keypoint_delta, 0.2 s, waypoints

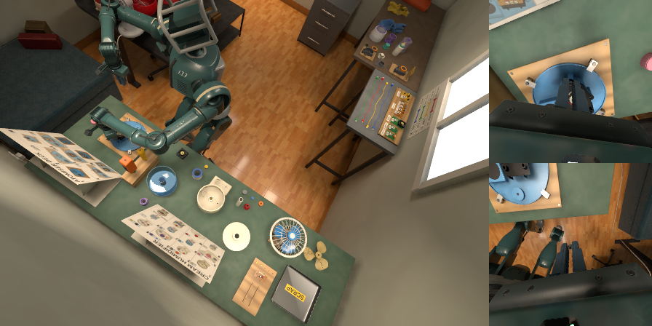R -453 1080 875, 1 100 0, -91 1 40, 8. L -476 1204 613, 0 100 1, -47 -1 88, 8. Base. Camera 1273, 17 91 39, 98 -18 0

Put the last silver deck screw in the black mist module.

R500500500496500502504500498 L500501500498500504503500495 B500500500
